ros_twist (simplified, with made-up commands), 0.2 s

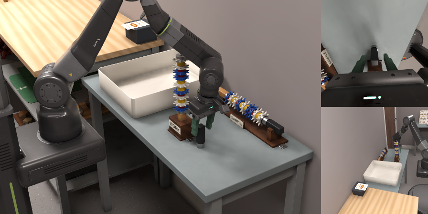R 461 -272 75, -3 19 -98, -99 -13 0, 54. Base. Camera -380 -1478 979, 43 76 -49, 86 -51 -4

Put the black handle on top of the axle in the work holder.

twist: {linear: {x: 0.001, y: -0.002, z: -0.055}, angular: {x: 0.00, y: 0.00, z: 0.00}}
gripper: {position: 0.054}
cmd_vel: {linear: {x: 0.000, y: 0.000}, angular: {z: 0.00}}
